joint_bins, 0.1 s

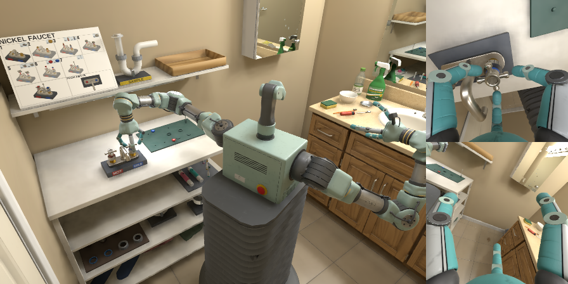R joints 41 46 19 116 -90 100 -133, 398 -249 293, 29 95 -9, 95 -30 -4, 142, tips 0 -82 147, 71 41 147, -71 41 147. L joints 114 79 51 98 -47 -135 52, -187 609 98, 1 -2 -100, 100 2 1, 58, tips 0 37 138, 32 -18 139, -32 -18 138. Torso joints 247. Base. Camera -793 -466 861, 63 56 -54, 66 -75 -1

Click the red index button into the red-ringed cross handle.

128 128 128 128 128 128 128 255 128 128 128 128 128 128 128 128 128 129 124 124 134 130 127 132 104 128 128 128 128 128 128 128 128 128 128 128 128 128
